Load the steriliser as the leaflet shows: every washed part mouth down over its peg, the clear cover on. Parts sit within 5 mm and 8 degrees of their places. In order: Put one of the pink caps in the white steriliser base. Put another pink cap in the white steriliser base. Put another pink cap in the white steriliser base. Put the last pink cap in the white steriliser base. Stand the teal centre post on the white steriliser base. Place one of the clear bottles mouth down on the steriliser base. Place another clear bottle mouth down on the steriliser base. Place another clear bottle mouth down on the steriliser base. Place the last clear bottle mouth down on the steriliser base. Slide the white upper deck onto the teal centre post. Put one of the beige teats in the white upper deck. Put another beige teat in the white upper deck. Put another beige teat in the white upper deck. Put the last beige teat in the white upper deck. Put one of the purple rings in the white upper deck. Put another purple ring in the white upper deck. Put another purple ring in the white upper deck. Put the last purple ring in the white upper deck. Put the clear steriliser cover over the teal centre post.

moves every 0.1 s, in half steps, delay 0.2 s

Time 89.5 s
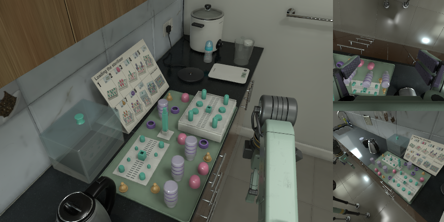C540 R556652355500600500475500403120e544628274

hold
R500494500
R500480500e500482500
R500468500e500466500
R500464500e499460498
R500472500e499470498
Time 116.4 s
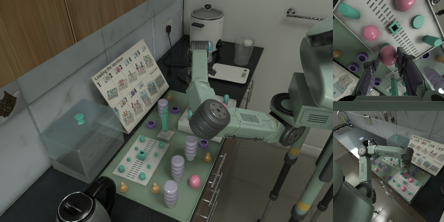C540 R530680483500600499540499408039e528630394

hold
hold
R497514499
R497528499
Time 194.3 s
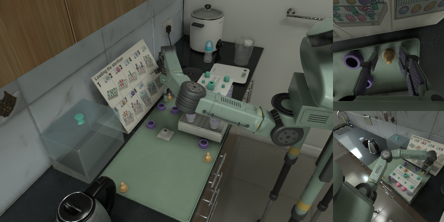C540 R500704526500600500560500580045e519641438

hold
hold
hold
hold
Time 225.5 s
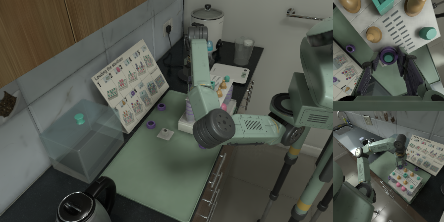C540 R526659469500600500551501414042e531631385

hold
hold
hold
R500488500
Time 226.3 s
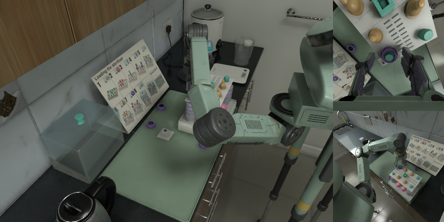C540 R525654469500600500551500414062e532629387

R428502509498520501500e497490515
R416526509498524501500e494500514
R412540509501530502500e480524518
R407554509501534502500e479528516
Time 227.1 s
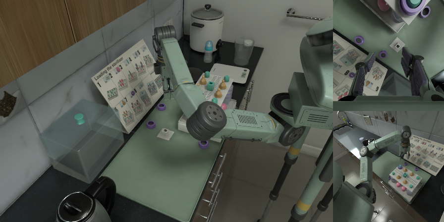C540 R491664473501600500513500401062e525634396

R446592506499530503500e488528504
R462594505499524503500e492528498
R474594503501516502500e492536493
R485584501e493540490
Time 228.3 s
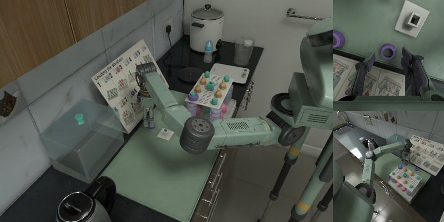C540 R478697474500600500489500401062e521648396

R501528502
R502516499
hold
R500500500
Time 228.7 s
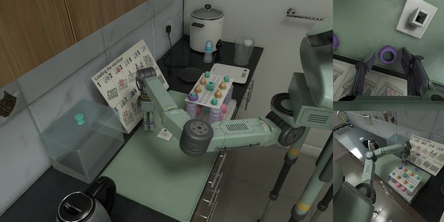C540 R478704475500600500488500401062e520651395

hold
R500500500500500500473
hold
hold
hold
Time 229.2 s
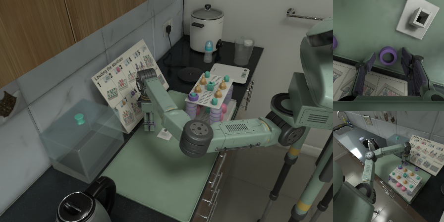C540 R478704474500600500489500401056e520651395

hold
hold
hold
hold
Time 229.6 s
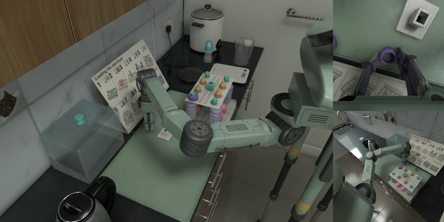C540 R478704474500600500489500401042e520651395

R500496500500500500504
R500478500
R500456500
R501432502
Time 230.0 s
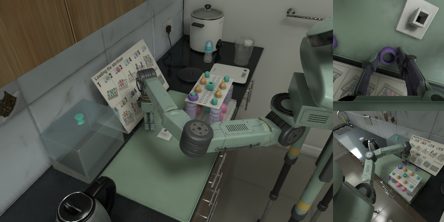C540 R478701474500600500489500401042e520650395

R504412503
R508400502500498500500
R514398504500494500500
R521400505500490500500
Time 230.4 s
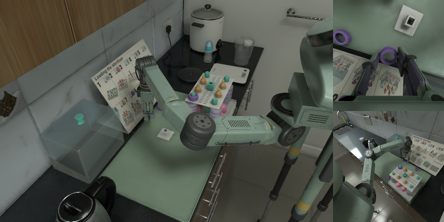C540 R479681475500600500490500401042e522641398

R529404507500486500500
R542408511500484500500
R554416516499484498500
R569430519499482498500
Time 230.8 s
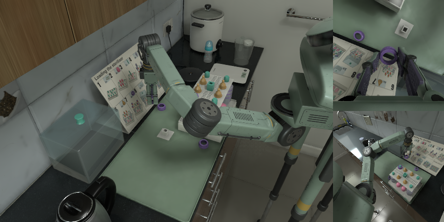C540 R487661477499600500500500400042e525630400

R581442524500480500500
R588458525500480500500
R594470527501480497500
R595480528501480497500e512480505
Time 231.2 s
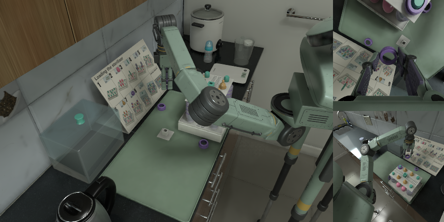C540 R505649482499600500515500401042e530621401

R597486527499478498500e503490510
R601492527499478498500e502490512
R599498528501480497500e494500519
R602500529501480497500e494500526
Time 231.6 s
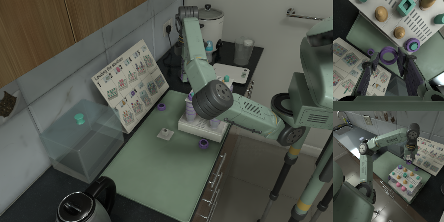C540 R526646488499600500531500405042e532617403

R599500528501482497500e489504533
R599502528500482500500e493498538
R597504527499484498500e491502546
R594508527501486497500e485512556
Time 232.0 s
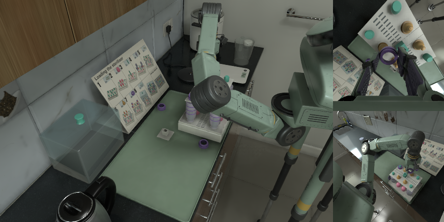C540 R545646493499600500542500409042e531617410

R587512526501488497500e486512555
R565516519502492499500e496502539
R541516512502496499500e501498520
R519512506
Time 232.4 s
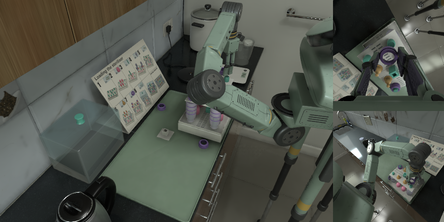C540 R563648498499600500550500414042e529618420

R505506502499498498500
hold
R500500500500500500500
R500502500
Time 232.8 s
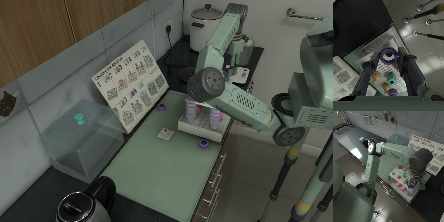C540 R566650499500600500552500414042e529617421

R496510497
R493520495
R494528497
R497530499
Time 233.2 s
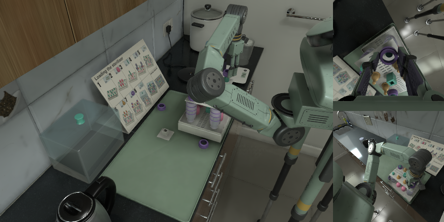C540 R565652498500600500551500414042e528619420

R500528500
R502524499
R500514500
hold
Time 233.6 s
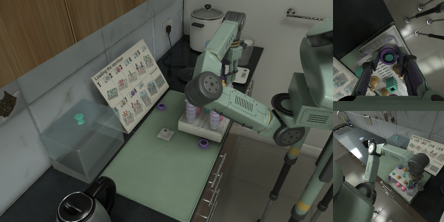C540 R565658498500600500551500414042e527621420

hold
hold
R500500500500500500520
hold
hold
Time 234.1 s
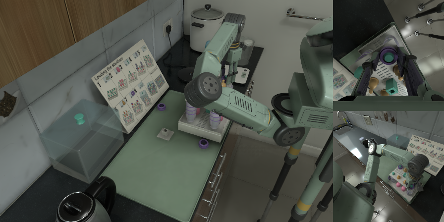C540 R565659498500600500551500414042e527621420

hold
hold
hold
R499488498
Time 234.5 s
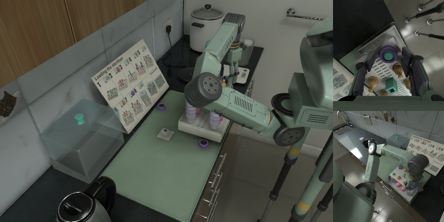C540 R565659498500600500551500414062e527621420

R499466498
R492448486
R484436466501496497500
R470440441503492494500
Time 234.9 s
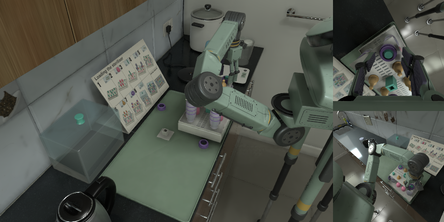C540 R565654498500600500551500414062e528619419

R459456420505488493500
R452474408506484490500
R450486402508482489500
R450498402509482488500e520544385
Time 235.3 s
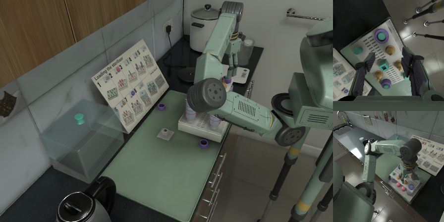C540 R557643484504600504557501418062e528624403

R451508404509480486500e550524369
R453520405509478486500e565524367
R455534408509480488500e577528377
R457552421512480489500e584532386
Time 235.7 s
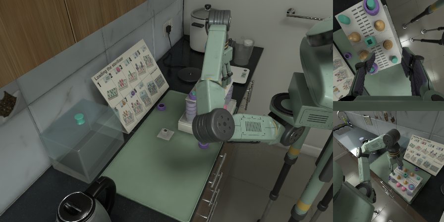C540 R547643463513598512569500427062e537632376

R464570433512478489500e584536403
R472586447511480492500e572544423
R478598460511482492500e556564436
R486600474510482493500
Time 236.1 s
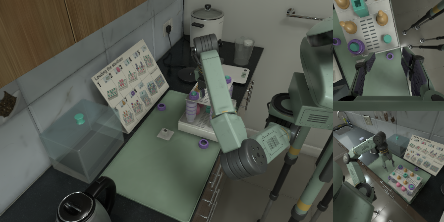C540 R537658446519595525580500440062e554641354

R490606481511484494500
R493606488509488495500
R497602495504492498500
R499584498
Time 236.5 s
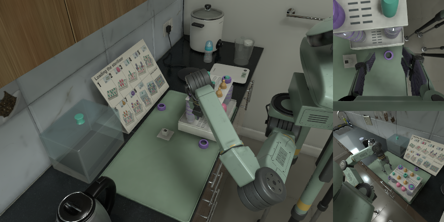C540 R535678441520592534586500449062e561659345

R499562498
R500538500500500500500
R500514500
hold
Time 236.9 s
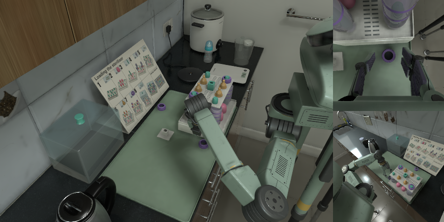C540 R535695441520591535587500451062e563668344

hold
R500500500
R500504500
R502516499
R503528501
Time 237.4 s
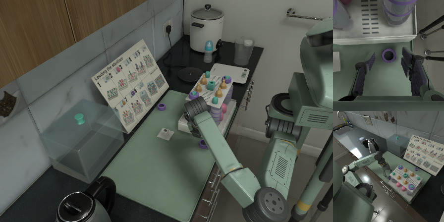C540 R535696441520591535587500451062e563668344

R501530502
R500526500e507510496
R500516500e505504497
Re502498499
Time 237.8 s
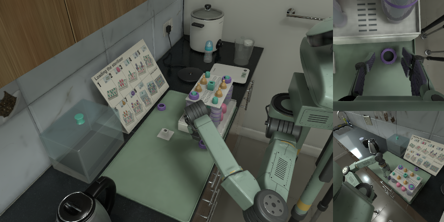C540 R535701441520591535587500451062e564671343

hold
hold
R500500500500500500468
hold
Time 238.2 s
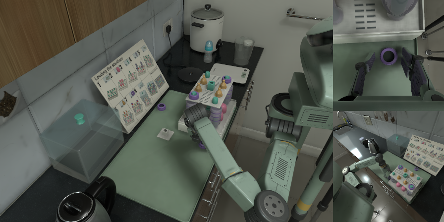C540 R535703441520591535587500451062e565671343

hold
hold
hold
hold
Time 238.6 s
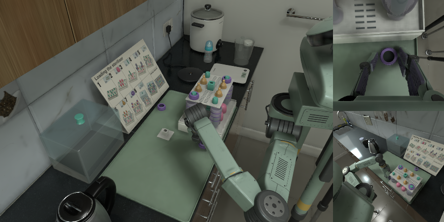C540 R535703441520591535587500451043e565671343

hold
hold
hold
hold
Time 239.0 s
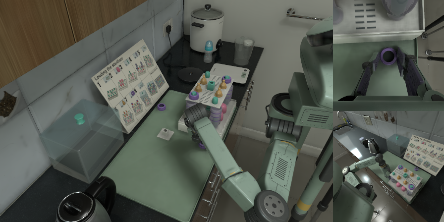C540 R535703441520591535587500451042e565671343

R500496500
R500476500
R500452500
R500426500
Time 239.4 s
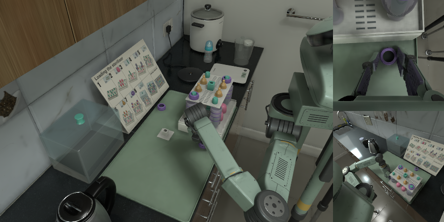C540 R535700441520591536587500451042e564670343

R500408500
R500394500
R500390504
R501392511502494499500e491430516
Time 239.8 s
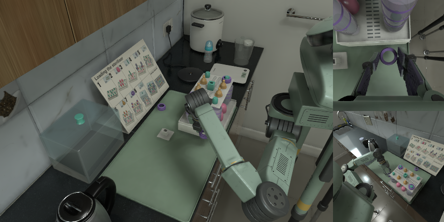C540 R535678441520592535587500451042e562659345

R503390519500488500500e494422519
R505394531500484500500e494418526
R505402547502482499500e490420533
R507420569502480499500e488418541
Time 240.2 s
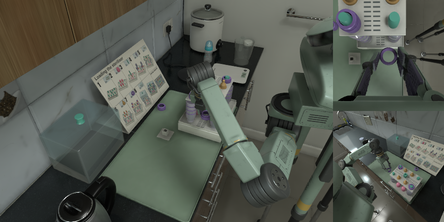C540 R536658445517592536591500458042e560642349

R511436587502478499500e471432552
R513456600500476500500e441462564
R513472604502476499500e422486574
R513484609503476501500e419494582
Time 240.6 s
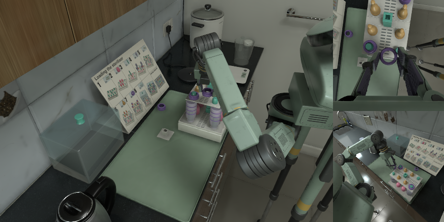C540 R538644462511592538596500473042e553628361

R515490612503476501500e421496595
R515496612503476501500e424500604
R515502608503478501500e431506608
R512514603503482501500e435518612
